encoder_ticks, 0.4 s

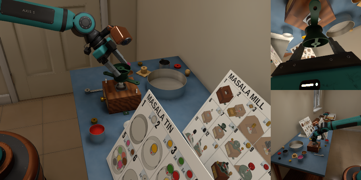R joints 8 -5 113 -32 39 51, 702 -167 178, 51 -41 -75, 63 78 0, 83. Camera 364 -1056 747, 34 74 -58, 91 -41 1
2139,1993,3334,1680,2496,2623,83

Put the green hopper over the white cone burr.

2139,1995,3343,1672,2486,2634,73
